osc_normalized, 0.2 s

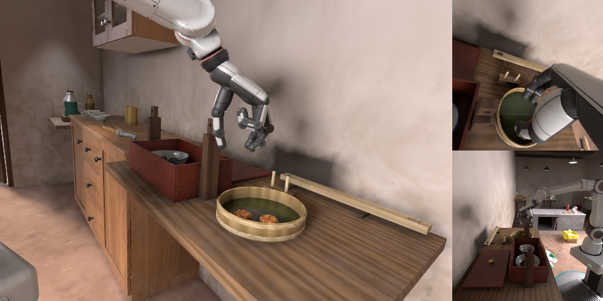R 564 -293 184, 1 5 -100, 70 -71 -3, 54, tips 21 29 176, 34 103 178, 9 105 177, -14 57 93, -30 55 84. Base. Camera -16 -585 307, 85 47 -22, 50 -86 8

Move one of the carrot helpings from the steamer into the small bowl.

[-0.098, -0.236, -0.158, 0.004, -0.007, 0.107, 0.24, 0.000, 0.000, 0.000, 0.000, 0.000, 0.000, 0.000, 0.000, 0.000, -0.006, 0.000, 0.000, 0.006, -0.001, -0.002, 0.000, 0.000, 0.000]
